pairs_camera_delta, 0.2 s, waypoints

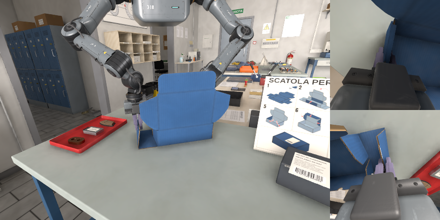R -118 72 704, 6 93 35, -98 13 -17, 10. L 197 88 758, 12 99 -8, -98 10 -18, 13. Base. Camera 377, -4 -94 -35

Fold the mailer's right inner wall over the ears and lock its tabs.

R: position x=-14 y=+1 z=-2 rotation rx=-0.3 ry=-0.5 rz=+1.2 grip=-4 | L: position x=+2 y=+8 z=+5 rotation rx=-0.6 ry=-0.1 rz=-0.1 grip=-9 | base forward=+0 left=+0 turn_left=+0.0
